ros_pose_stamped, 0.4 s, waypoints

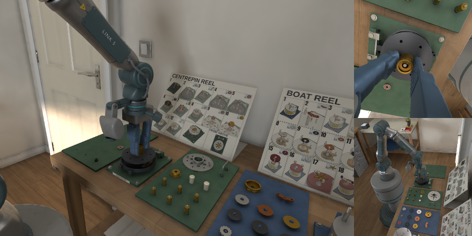R 222 -350 76, 0 1 -100, -58 81 1, 29. Base. Camera -368 -244 431, 86 -35 -37, -35 -93 7
pose: {position: {x: 0.2218, y: -0.3499, z: 0.0756}, orientation: {x: -0.307, y: 0.952, z: 0.003, w: 0.001}}
gripper: {position: 0.0291}
base: {forward: 0.0000, left: 0.0000, turn_left: 0.000}

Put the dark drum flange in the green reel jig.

pose: {position: {x: 0.2218, y: -0.3499, z: 0.0696}, orientation: {x: -0.307, y: 0.952, z: 0.000, w: -0.001}}
gripper: {position: 0.0234}
base: {forward: 0.0000, left: 0.0001, turn_left: 0.000}
